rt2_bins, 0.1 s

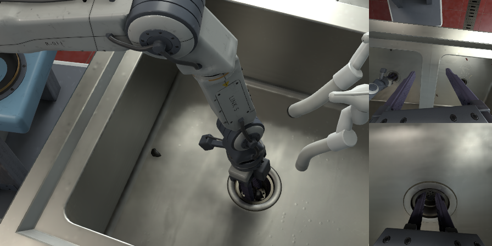R 747 -197 515, 16 -7 -98, 36 93 0, 25. L 597 119 847, 0 0 -100, 0 100 0, 80. Camera 723 -608 1531, -13 47 -87, 98 17 -5

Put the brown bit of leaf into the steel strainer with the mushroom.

0 128 128 139 128 128 128 176 128 128 128 128 128 128 0
